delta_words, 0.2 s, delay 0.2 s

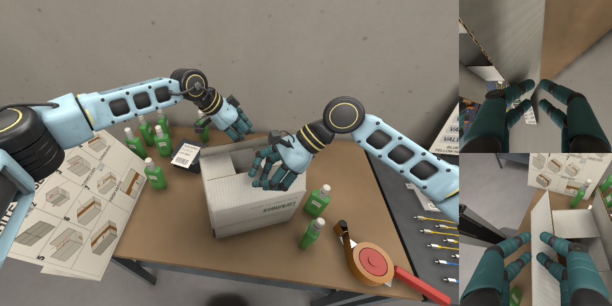R 74 414 278, -62 77 -15, -22 1 98, 12, tips 19 -14 131, 19 14 131, -19 9 130, -19 -14 131. L 46 414 448, 62 77 15, -23 -1 97, 6, tips 18 14 131, 19 -9 129, -19 -13 131, -19 14 131. Base. Head 0 49. Camera 707, 0 75 66, 100 0 0

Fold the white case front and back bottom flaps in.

R down 35 away 44 tipaway 0 open 1t500499500i500500500m500510503r500500500 L left 1 down 35 near 44 tipaway 0 open 10t500501500i500490503m500500500r500500500 B500500500 E500500
